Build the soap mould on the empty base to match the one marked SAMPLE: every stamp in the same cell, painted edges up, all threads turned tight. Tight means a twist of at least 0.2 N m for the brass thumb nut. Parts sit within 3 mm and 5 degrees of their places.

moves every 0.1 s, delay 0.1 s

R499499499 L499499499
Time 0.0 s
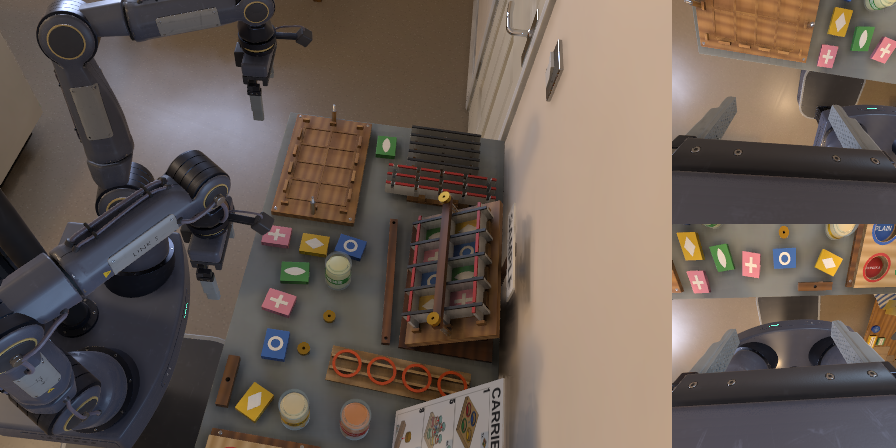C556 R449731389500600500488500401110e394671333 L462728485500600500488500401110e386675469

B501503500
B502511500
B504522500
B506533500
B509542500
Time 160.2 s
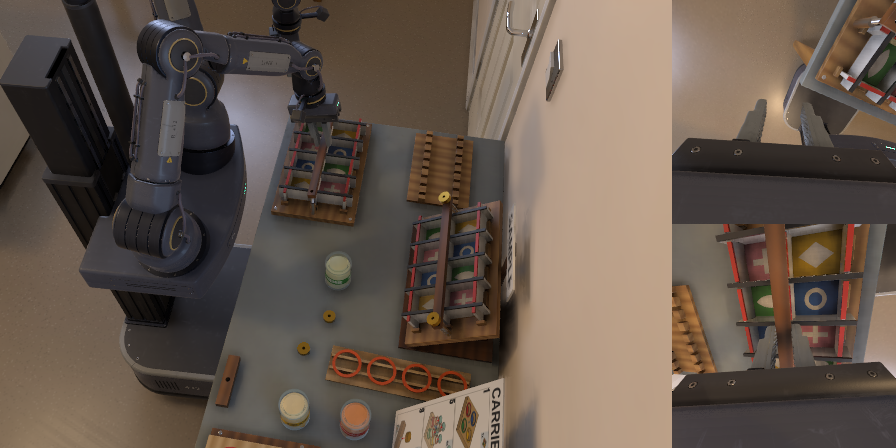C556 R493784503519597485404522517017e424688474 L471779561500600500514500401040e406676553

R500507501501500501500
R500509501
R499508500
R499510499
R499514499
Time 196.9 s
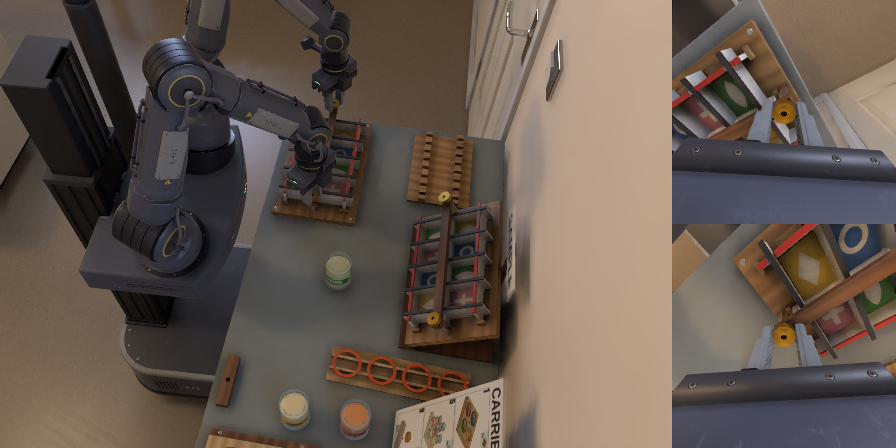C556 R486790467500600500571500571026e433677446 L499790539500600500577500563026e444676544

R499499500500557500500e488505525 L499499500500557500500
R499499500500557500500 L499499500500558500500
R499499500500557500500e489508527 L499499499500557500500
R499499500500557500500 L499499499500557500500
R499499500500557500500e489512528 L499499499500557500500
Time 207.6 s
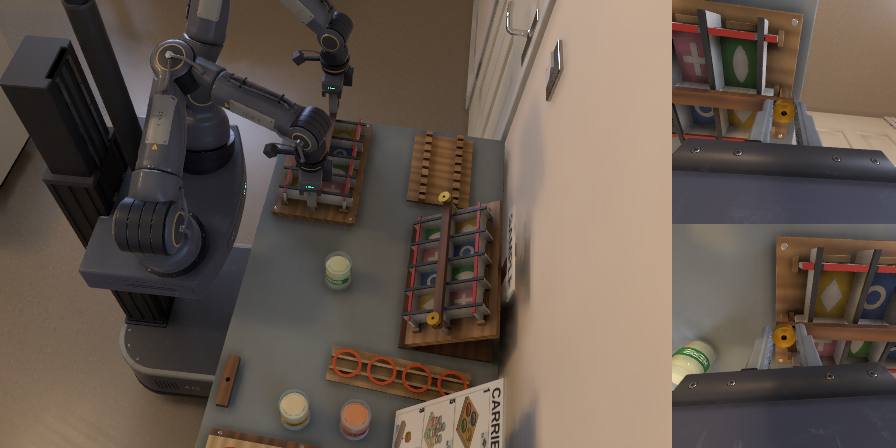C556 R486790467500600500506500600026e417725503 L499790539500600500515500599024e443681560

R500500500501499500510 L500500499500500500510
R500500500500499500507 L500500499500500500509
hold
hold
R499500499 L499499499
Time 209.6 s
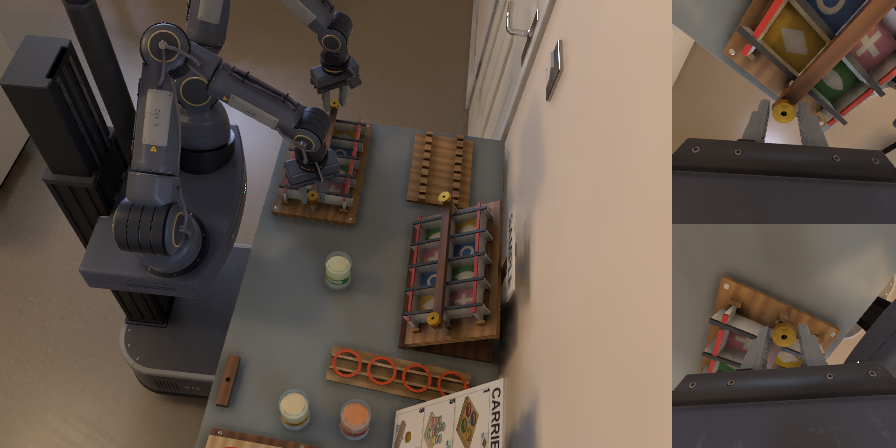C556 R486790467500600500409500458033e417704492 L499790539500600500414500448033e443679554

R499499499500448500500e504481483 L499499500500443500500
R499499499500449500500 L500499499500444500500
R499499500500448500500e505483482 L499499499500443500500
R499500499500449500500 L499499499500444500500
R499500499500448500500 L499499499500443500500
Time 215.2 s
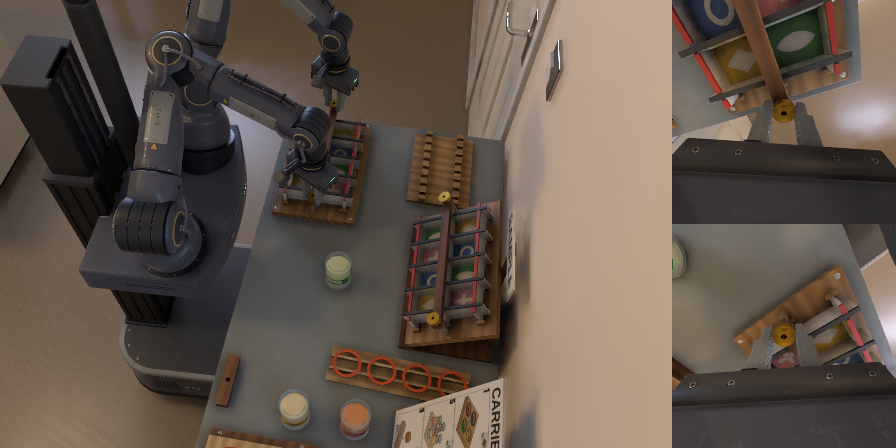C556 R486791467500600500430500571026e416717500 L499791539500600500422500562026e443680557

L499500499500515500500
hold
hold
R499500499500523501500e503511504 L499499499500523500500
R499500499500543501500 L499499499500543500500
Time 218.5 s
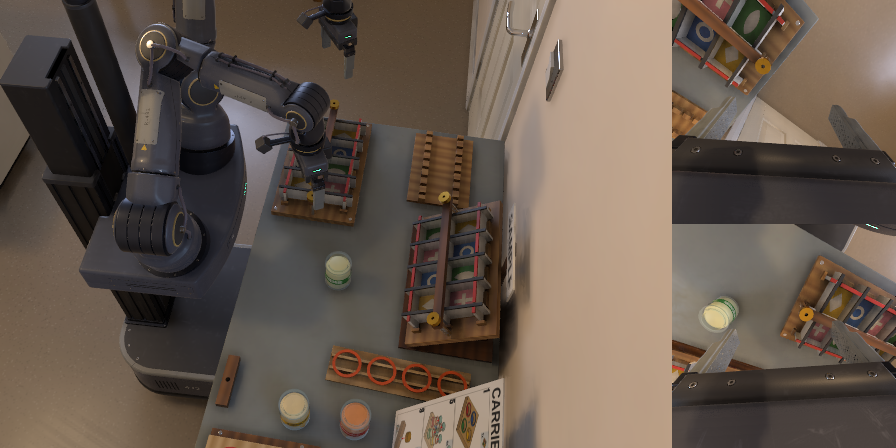C556 R485763456500600500468500595110e416706493 L500763551500600500457500590110e427676555

hold
R499500498 L499499498
hold
hold
R499499499
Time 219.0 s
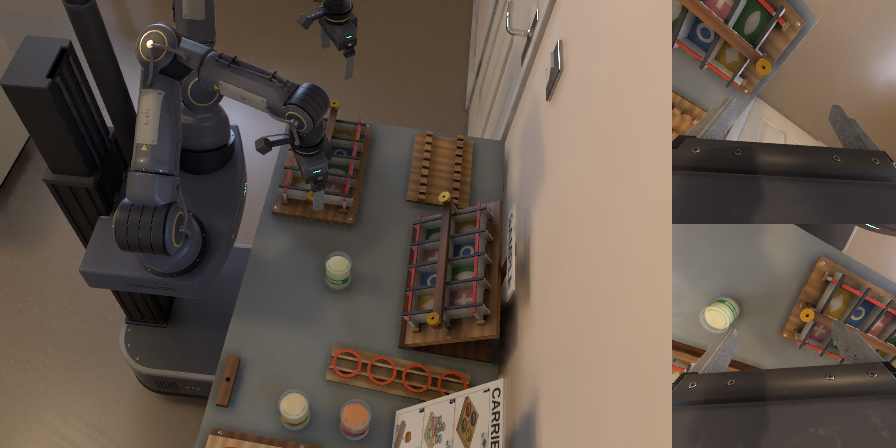C556 R485764456500600500468500595110e416706493 L500763550500600500457500590110e427676555

hold
hold
hold
hold
hold
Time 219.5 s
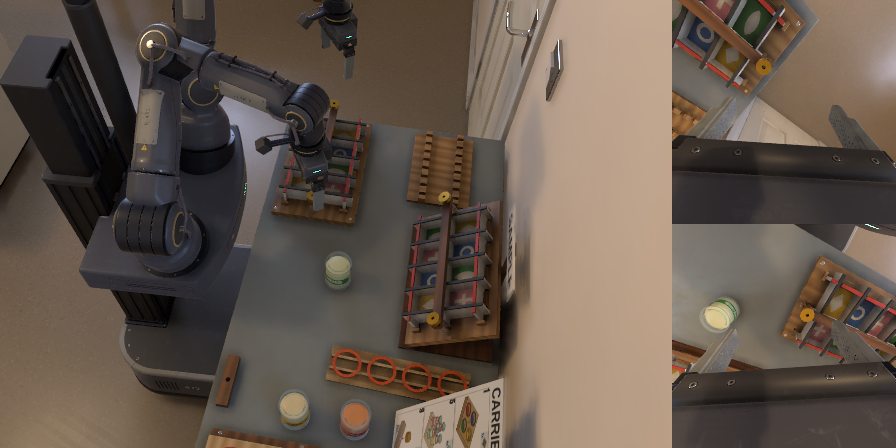C556 R485763455500600500468500595110e416706493 L500763550500600500457500590110e427676555

hold
hold
hold
hold
hold
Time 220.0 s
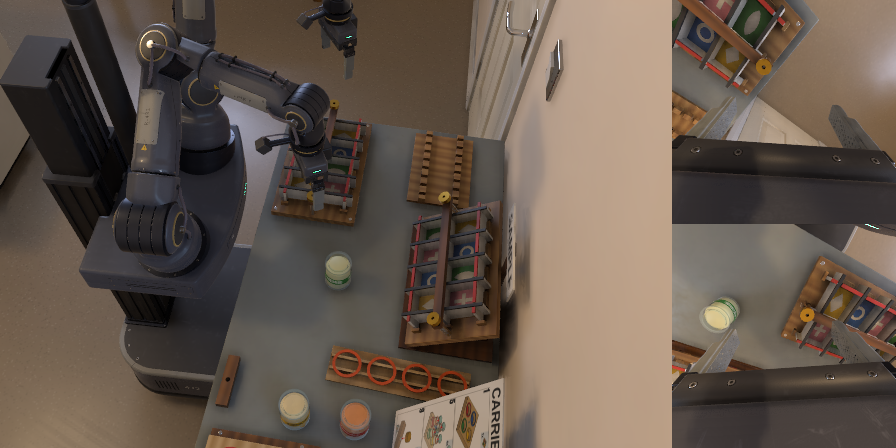C556 R485763455500600500468500595110e416706493 L500763550500600500457500590110e427676555

done
